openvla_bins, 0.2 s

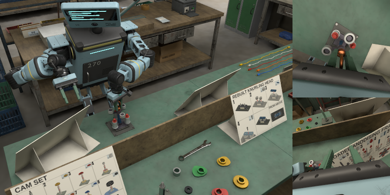R -367 10 1308, 39 92 -5, -84 33 -44, 50. L -164 58 1552, 0 79 61, -67 45 -59, 23. Base. Camera 1130, 0 -80 -60

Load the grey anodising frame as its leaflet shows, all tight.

128 128 128 128 128 128 117 128 128 128 128 193 179 0 128 128 128
